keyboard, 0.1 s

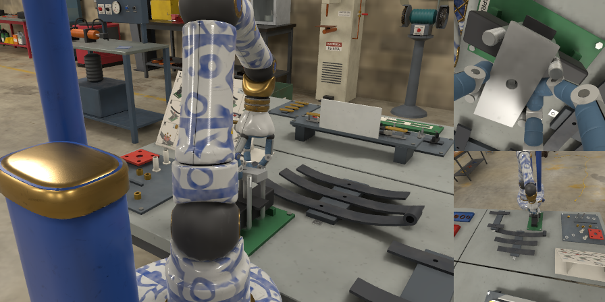R 53 425 920, -8 99 -13, 66 15 74, 27, tips 0 -47 145, 9 6 143, 1 6 144. Base. Camera 1441, -1 38 93, 100 2 0

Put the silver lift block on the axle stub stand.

> f6 z9
